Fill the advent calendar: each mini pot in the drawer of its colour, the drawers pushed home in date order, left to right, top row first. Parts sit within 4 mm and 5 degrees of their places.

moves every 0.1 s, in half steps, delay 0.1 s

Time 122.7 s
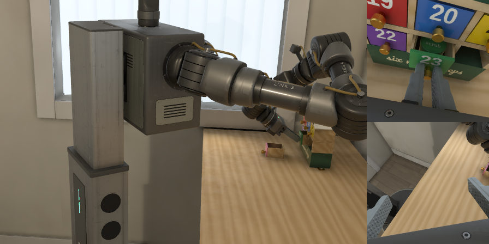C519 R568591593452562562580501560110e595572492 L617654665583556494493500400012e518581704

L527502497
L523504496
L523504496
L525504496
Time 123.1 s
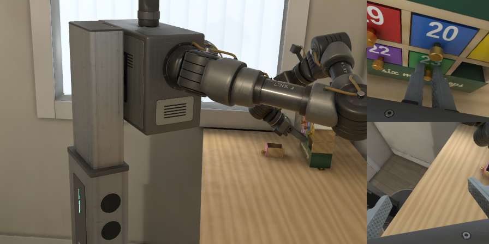C519 R568591593452562562580501560110e595572492 L622654664583556495493500400012e521582700

hold
hold
hold
L513504498500500498522
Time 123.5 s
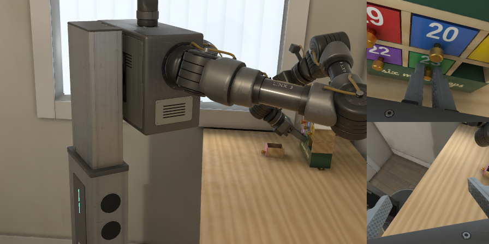C519 R567591593452562562580501560110e595572492 L622654664583556495493500400012e521582700

L500504498
L484504499
L463504502
R496498501 L425500509500500500500
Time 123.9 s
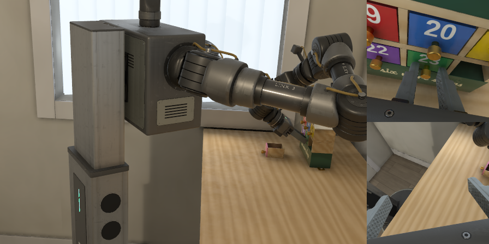C519 R569592593452562563580501560110e595572492 L622655664583556494493501400033e521582701

R495498503 L392496511
R497500504 L376496512500502502500
L372496512499504504500e433482567
L377494509499506506500e435480559
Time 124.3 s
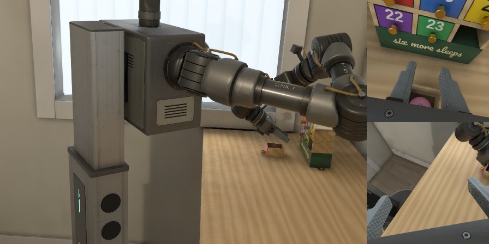C519 R568591594452562562580501560110e595572492 L602655666582556494493501400034e510580713

R500500498 L385496506501506506500e429498554
L424510503e441528536
L465524500
L492520501
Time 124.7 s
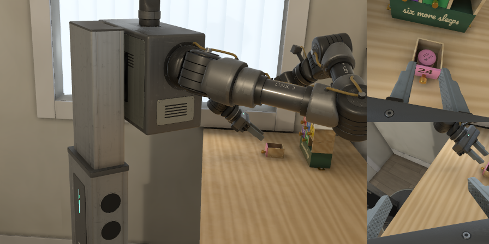C519 R568591594452562562580501560110e595572492 L579655667580559492490501401034e496582724

hold
R500500498
hold
L498500500
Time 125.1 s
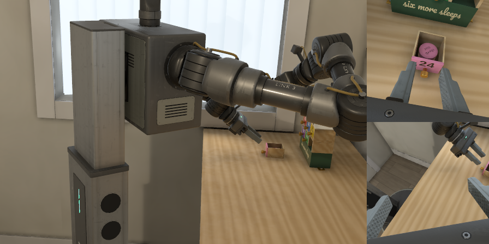C519 R568592593452562562580501560110e595572492 L579657667580559492489501401034e495583724

L502508500
L506520499
L513534498
L516552499498500500500
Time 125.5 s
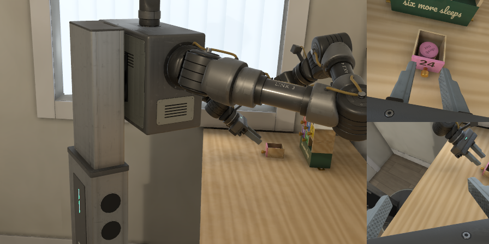C519 R568592593452562562580501560110e595572492 L580660667580559492489501401034e496586723

L519554497
L519538497
L514518499
L506506499
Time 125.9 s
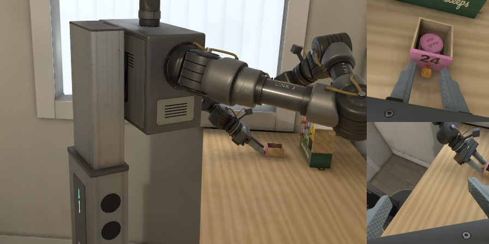C519 R568592594452562562580501560110e595572492 L584669667580559491489500401034e498592719

hold
hold
hold
L500500500500502500466
hold
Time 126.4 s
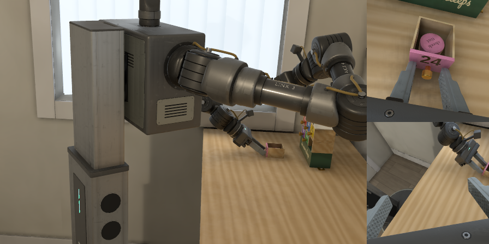C519 R568592594452562562580501560110e595572492 L584669667580559491489500401034e498592719

L500500502500500500500
hold
hold
hold
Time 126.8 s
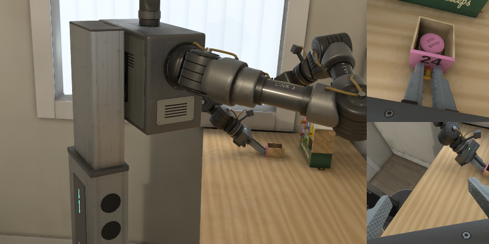C519 R568592593452562562580501560110e595572492 L584669667580559491489500401012e498592719

L500494500
L500486500500500498500
L500468498499500496500
L500450498499500494500
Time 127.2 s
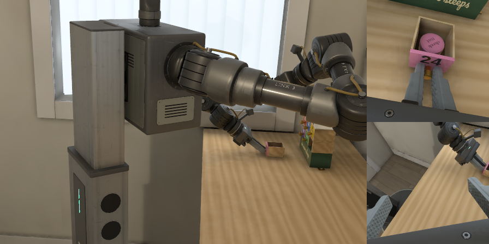C519 R568592594452562562580501560110e595572492 L584666667581558491489500401012e498591720

L503442494499500494500e502466511
L508448487499498494500e509470504
L514460478e515484495
L515472470501498496500e521494487
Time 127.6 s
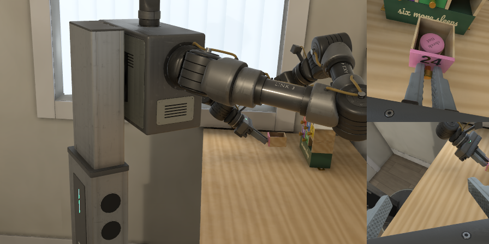C519 R568592594452562562580501560110e595572492 L585657665583555491490500401012e498586721

L518484465500498498500e526500480
L521492459e534506471
L523498459500496500500
L523502461
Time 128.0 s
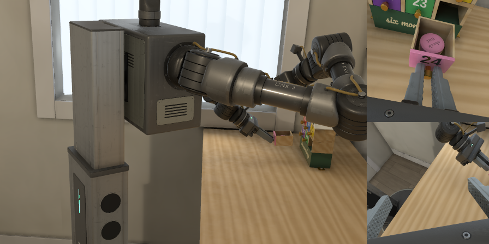C519 R568592594452562562580501560110e595572492 L589654657584554492491500400012e504585718

L526502466500498500500
L532500471500498502500
L534500478501498506500
L535500486501498508500
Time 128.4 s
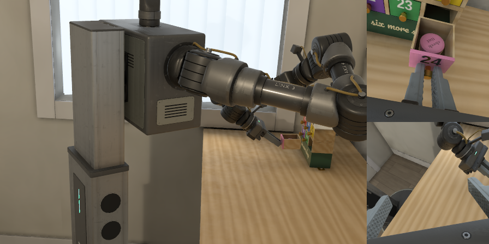C519 R568591594452562562580501560110e595572492 L596654650583556494493500400012e512587710

L530498493501500506500
L519498497499500504500
L510498500500500502500
hold
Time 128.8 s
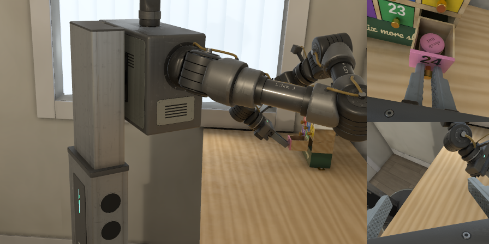C519 R568592594452562562580501560110e595572492 L601654649581559494493500400012e515586707

hold
hold
L514500499
L533500498500502502500
L554500495
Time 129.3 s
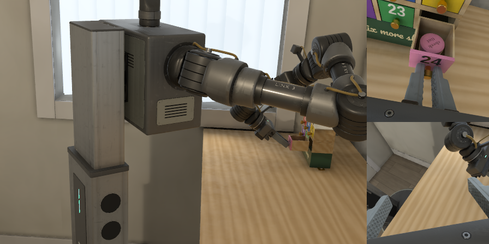C519 R568591594452562562580501560110e595572492 L603654649580559494493500400012e516586705

L568500494
L574500493
L570500494
L556500496
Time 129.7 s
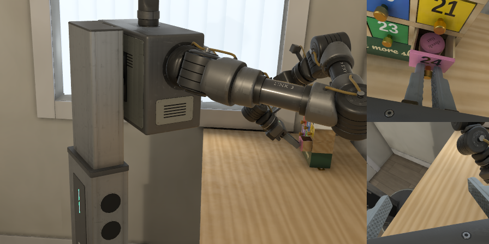C519 R568591594452562562580501560110e595572492 L615655648580560494492500400012e521586697

L539502497
L529502497
L525504498
L525504498
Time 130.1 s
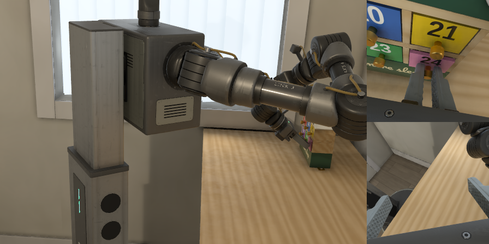C519 R568591594452562562580501560110e595572492 L621654648580560494492500400012e524587694

L525504498
L527504497
hold
hold
